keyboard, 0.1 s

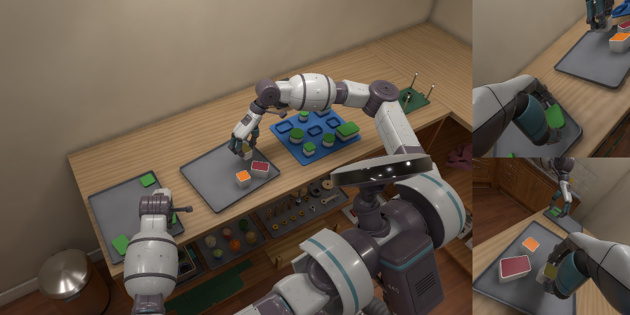R 22 1166 1042, 1 100 0, -82 1 -57, 30, tips 22 33 153, 34 83 155, 9 83 154. L -258 1191 749, 0 100 0, 23 0 -97, 55, tips 22 -19 153, 34 -95 154, 9 -94 155. Base. Camera 1248, -1 76 65, 100 1 0

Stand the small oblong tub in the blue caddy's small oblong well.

R> d10 r8 w5 e3 x15 L> d10 r17 w8 e2 x14
